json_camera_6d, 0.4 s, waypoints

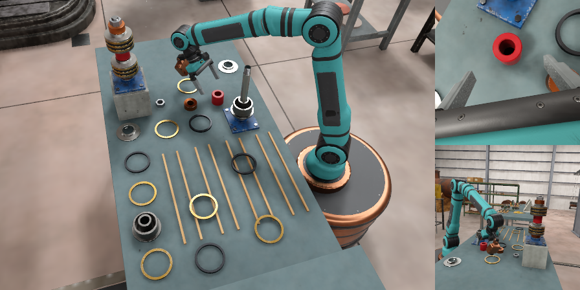R -35 -265 1521, 46 76 47, -53 65 -54, 110. Camera 1111, 4 -62 -79
{"arm": {"position": [-0.035, -0.265, 1.521], "rotation": [0.714, 0.001, -0.700, -0.531, 0.653, -0.541], "gripper": 0.110}}

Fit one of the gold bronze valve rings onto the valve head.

{"arm": {"position": [-0.108, -0.287, 1.575], "rotation": [0.882, -0.276, -0.382, -0.024, 0.783, -0.621], "gripper": 0.110}}
